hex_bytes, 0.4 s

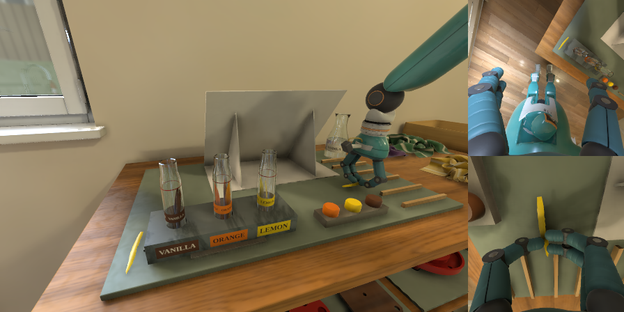R 353 265 469, -1 100 2, -27 -2 96, 1, tips 0 -11 129, 12 7 130, -12 8 130. L -222 -135 153, -1 100 0, 70 0 72, 126, tips 0 75 145, 12 -74 147, -12 -74 147. Base. Head -46 21. Camera 293, 0 36 93, 100 0 0

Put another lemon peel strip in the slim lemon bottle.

85F7EB71F7B577C79DFFF800800800800800800800800800800800800800800800000800800800800800800800800800800800800800800
